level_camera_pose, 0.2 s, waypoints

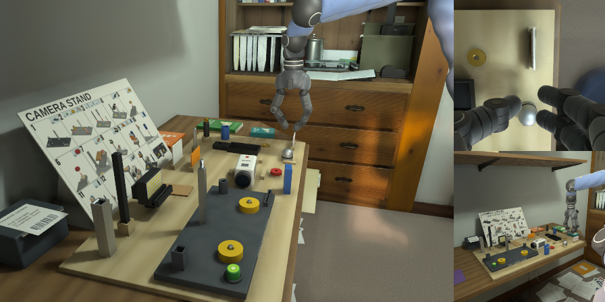R 215 340 1047, 4 100 -3, 94 -5 -34, 17, tips 0 -20 177, 15 19 178, -15 19 178. Base. Camera 461, 0 39 92, 100 0 0
R554585512504600497594495466017t500500500i500500500m500500500 B500500500

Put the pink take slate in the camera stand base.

R558588522505600499596495472017i500501500m500501500
